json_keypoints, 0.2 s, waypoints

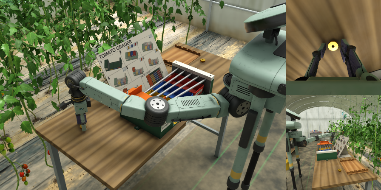R 762 409 29, 0 0 -100, 86 -50 0, 44. Base. Camera -114 1033 957, 51 -62 -59, -77 -64 0
{"arm": {"points": [761.7, 409.4, 148.6, 734.2, 425.6, 28.6, 789.5, 393.3, 28.6]}, "base": [0.0, 0.0, 0.000]}

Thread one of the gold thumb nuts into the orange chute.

{"arm": {"points": [761.0, 410.1, 143.6, 733.5, 426.3, 23.5, 788.8, 394.1, 23.6]}, "base": [-0.3, -0.2, 0.000]}
